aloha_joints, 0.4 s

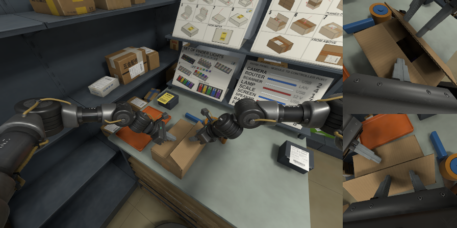R joints 83 38 -102 116 -43 -27 109, 529 -115 153, 39 43 -81, 73 -68 0, 50. L joints 77 25 -104 95 -29 0 71, 533 -9 121, 9 -70 -71, -99 -12 0, 0. Torso joints 820. Base. Head 0 45. Camera 131 1 698, 71 0 -71, 0 -100 0
[1.351, 0.433, -1.807, 1.653, -0.503, 0.002, 1.241, 0.00, 1.449, 0.660, -1.785, 2.032, -0.751, -0.478, 1.897, 0.46, 0.820, 0.000, 0.000, 0.000, 0.001, 0.785]

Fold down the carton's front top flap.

[1.340, 0.433, -1.795, 1.679, -0.516, -0.026, 1.301, 0.18, 1.391, 0.633, -1.818, 1.970, -0.681, -0.504, 1.825, 0.46, 0.819, 0.000, 0.000, 0.000, 0.002, 0.785]
